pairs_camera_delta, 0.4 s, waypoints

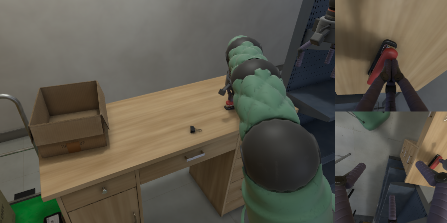R 456 -129 737, 0 82 57, -94 -19 27, 102. L 315 -65 1211, 5 64 76, -95 -21 25, 2. Camera 697, 0 -82 -57

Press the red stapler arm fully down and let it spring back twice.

R: position x=+0 y=-1 z=+2 | L: position x=-12 y=-16 z=-25 rotation rx=-0.1 ry=-0.2 rz=+0.3 grip=-2
